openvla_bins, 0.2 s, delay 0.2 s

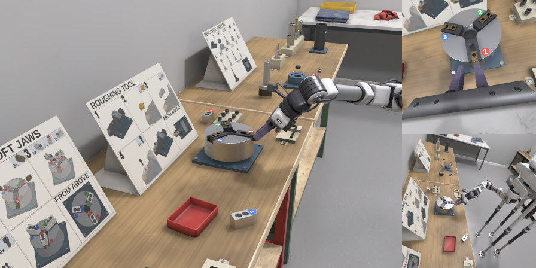R 184 1 1339, -61 57 55, 39 -40 83, 23. Base. Camera 688, -1 -90 -43

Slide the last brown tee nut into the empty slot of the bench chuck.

122 127 130 128 128 128 54 128 128 128
